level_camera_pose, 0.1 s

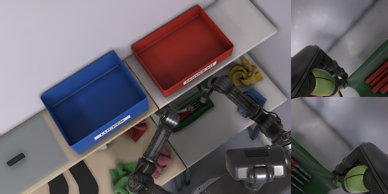R 92 1839 769, 0 100 1, -69 -1 72, 0, tips 14 40 125, 20 53 126, 4 51 126, -13 47 122, -28 49 109. L -80 1839 656, 0 100 0, 38 0 -92, 0, tips 15 -39 125, 23 -51 126, 3 -47 125, -12 -47 122, -28 -49 109. Base. Camera 1932, -9 92 37, 100 10 0
R523960442500600501431499572000t500500500i500500500m500500500r500500500l500500500 L480960414500600500538500408000t500500500i500500500m500500500r500500500l500500500 B500500500

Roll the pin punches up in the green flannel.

Rt504530486i500481492m501491495r500501500l500501500 Lt503470486i496518492m502506496
